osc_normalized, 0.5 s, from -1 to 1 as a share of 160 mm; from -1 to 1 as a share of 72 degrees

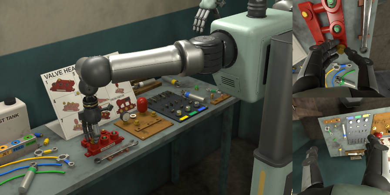R 475 -240 396, 0 0 -100, 0 100 0, 126, tips 0 -75 145, 23 74 147, 0 74 147, -23 74 147. L 469 445 61, 0 0 -100, -98 20 0, 18, tips 0 17 145, 23 -13 146, 0 -18 147, -23 -13 147. Base. Camera -693 1105 873, 70 -57 -43, -64 -77 -3

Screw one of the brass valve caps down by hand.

[0.000, 0.000, 0.000, 0.000, 0.000, 0.000, -1.00, 0.000, 0.000, 0.000, 0.000, 0.000, 0.000, 0.000, 0.000, 0.000, 0.000, 0.000, 0.000, 0.006, 0.007, 0.000, 0.000, -0.003, -0.777, 0.97, 0.000, -0.010, -0.001, 0.000, 0.011, -0.001, 0.000, 0.009, -0.002, 0.000, 0.011, -0.001, 0.000, 0.000, 0.000]
